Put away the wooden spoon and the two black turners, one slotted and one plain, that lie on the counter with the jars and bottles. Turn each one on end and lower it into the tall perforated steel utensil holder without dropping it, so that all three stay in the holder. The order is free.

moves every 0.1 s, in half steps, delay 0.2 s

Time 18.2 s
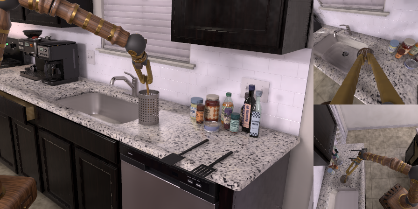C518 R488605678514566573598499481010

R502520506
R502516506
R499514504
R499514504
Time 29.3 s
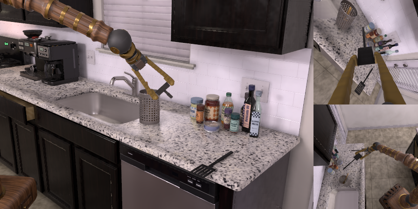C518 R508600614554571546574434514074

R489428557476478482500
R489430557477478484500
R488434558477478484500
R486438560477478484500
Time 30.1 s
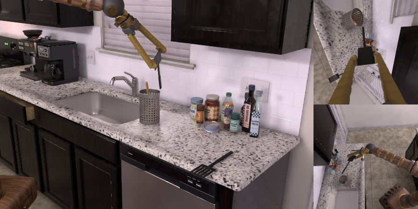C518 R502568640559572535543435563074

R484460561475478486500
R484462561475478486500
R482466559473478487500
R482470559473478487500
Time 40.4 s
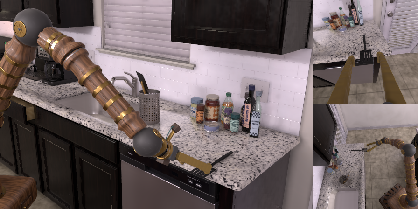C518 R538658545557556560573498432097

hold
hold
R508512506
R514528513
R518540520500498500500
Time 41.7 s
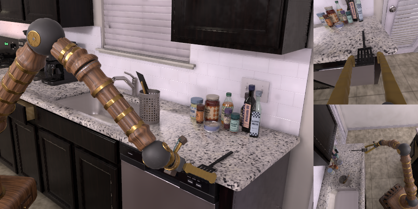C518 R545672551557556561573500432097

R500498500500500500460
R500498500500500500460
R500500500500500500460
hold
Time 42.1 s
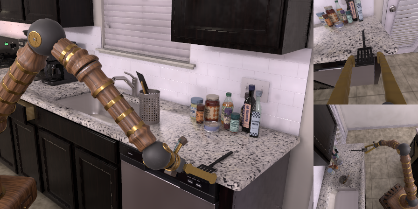C518 R545672551557556561573500432097

R500500500500500500465
R500498500
hold
hold
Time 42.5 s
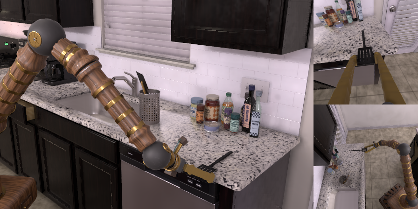C518 R545672551557556561573500432075

hold
hold
hold
hold
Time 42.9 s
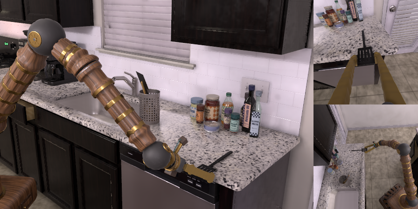C518 R545672551557556561573500432074

R499488502497496497500
R498472507493490492500
R496456514490484486500
R494448523487480483500
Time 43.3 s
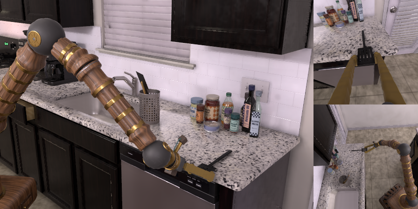C518 R545671552557556561574498433074

R492440531484476480500
R490434538483474478500
R488434545485474477500
R488434551486474479500
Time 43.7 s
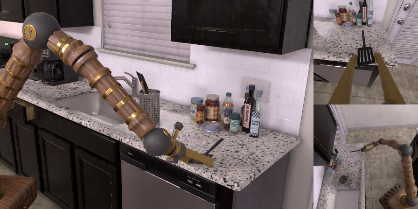C518 R544659557554555563582480447074

R486436554486474479500
R484436559485474477500
R483436563485474477500
R483436563484474480500
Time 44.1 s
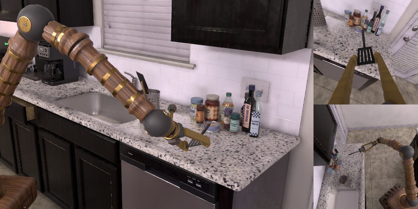C518 R541645568551554567586461467074

R483436563486472479500
R483436565485472477500
R482436566485474477500
R480438568485474477500
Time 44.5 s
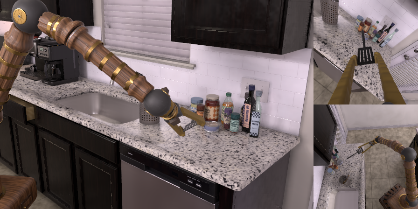C518 R538633581547555569583446487074

R480438568485474477500
R481438570486474479500
R480438568486474479500
R481440570485474477500
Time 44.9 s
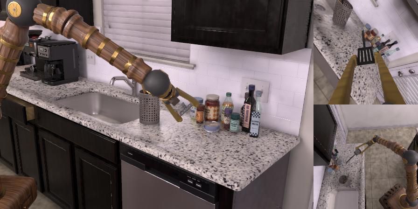C518 R533617597542556571571431513074

R478440569485474477500
R479440571485474477500
R478440569487474477500
R476442569487474477500
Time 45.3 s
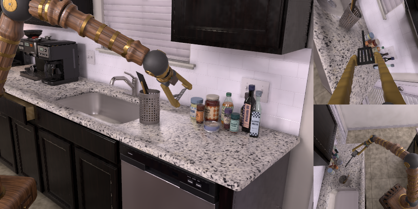C518 R528604612538558572554423534074

R476444569486474479500
R477444571486474479500
R477448571485474477500
R476448569485474477500
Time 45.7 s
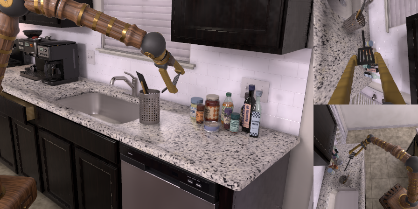C518 R523592628534561572533421552074

R476448569485474477500
R476452569485474477500
R474454568487476477500
R474454568485476477500
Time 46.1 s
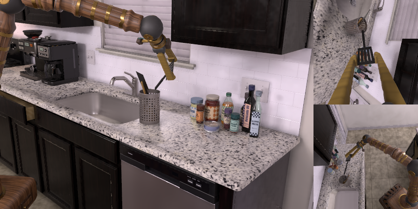C518 R518581643531564570508425566074

R473458566485474477500
R471462567486474479500
R471462565486474479500
R469464565483474478500
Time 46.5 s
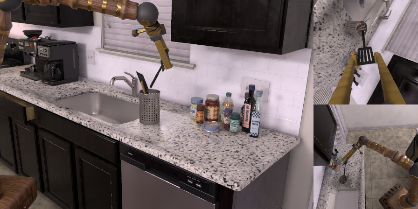C518 R513573656529567568485433573074

R468468563483474478500
R468470561484474480500
R465474558484474480500
R462476557484474480500
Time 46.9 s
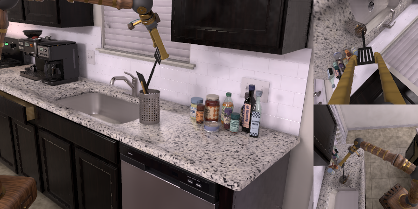C518 R506564672528572564458449575074

R462478557484474480500
R462482555484474482500
R461484553484474482500
R461486553482474482500
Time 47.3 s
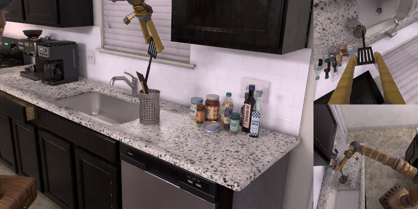C518 R499560683527575560439465571074

R464488548482476482500
R469490542485478484500
R476494534490482488500
R482498524493486492500
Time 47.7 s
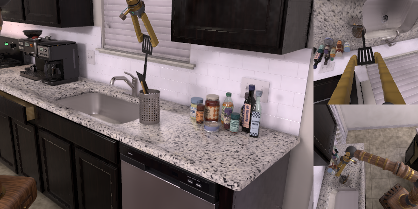C518 R490557694527579555423484562074

R491498511
hold
R500500500498500501500
hold
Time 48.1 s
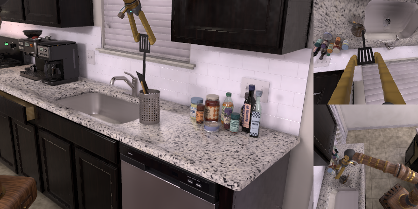C518 R486556700528580553416493554074

hold
R501520502
R499544502
R499568502500502500500
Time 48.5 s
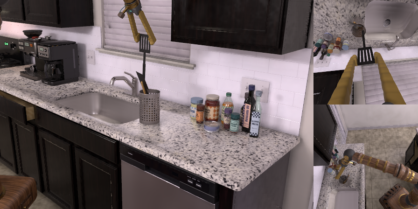C518 R486556700527581552416493554074

R499582502
R499594502
R497596503
R497596503
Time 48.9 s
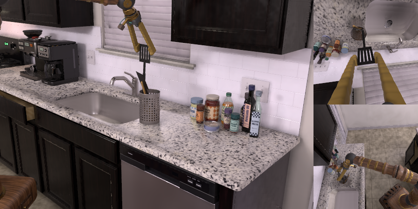C518 R486572700528581552417493555074

R499592502
R499578502500500500500
R498562501
R498544501
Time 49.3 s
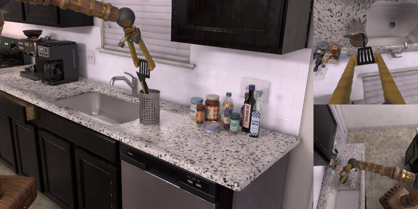C518 R486593701528581552417493555074

R498534501
R498526501
R500522500
R500516500
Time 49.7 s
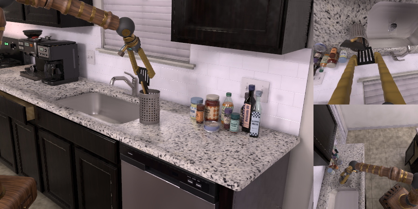C518 R485603701528581552417493555074

R500512500
R500508500
hold
hold
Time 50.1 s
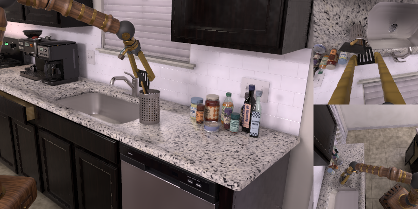C518 R486606701528581552417493555074

hold
R500500500500500500520
hold
hold
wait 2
